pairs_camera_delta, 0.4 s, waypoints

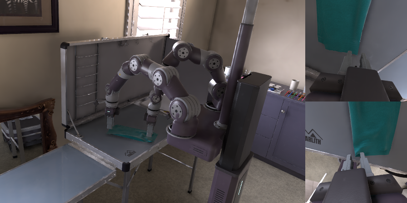R -15 178 1507, -14 92 37, 16 -35 92, 25. L -239 136 1543, -10 92 38, -15 36 -92, 27. Base. Camera 1580, 11 -92 -37

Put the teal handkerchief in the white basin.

R: position x=-1 y=-31 z=+22 rotation rx=+1.9 ry=-13.2 rz=-6.5 grip=+5 | L: position x=+10 y=-12 z=-21 rotation rx=+1.1 ry=-13.2 rz=-5.6 grip=+5 | base forward=+0 left=+0 turn_left=+0.0
